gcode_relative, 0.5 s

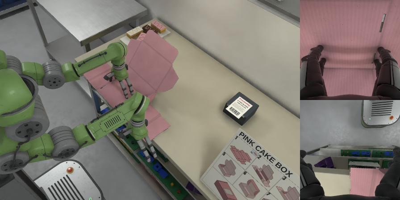R 393 -302 917, -16 -13 -98, -1 99 -13, 126, tips 19 -101 127, 18 101 130, -18 100 130, -18 -103 129. L 562 37 895, 1 -1 -100, 3 100 -1, 126, tips 18 75 146, 18 -73 147, -18 -73 147, -18 75 147. Base. Camera 64 -734 1958, 41 45 -79, 75 -66 2

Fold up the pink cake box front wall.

T1 G91 G1 X-0.5 Y-0.1 Z0.2
T1 M100 (middle) 0.0 1.0 -0.7
T2 G91 G1 X-0.3 Y3.7 Z-0.1 A0.2 B0.1 C1.9 S117.0
T2 M100 (thumb) 0.2 -1.0 0.4
T2 M100 (middle) 0.0 -1.7 -1.5
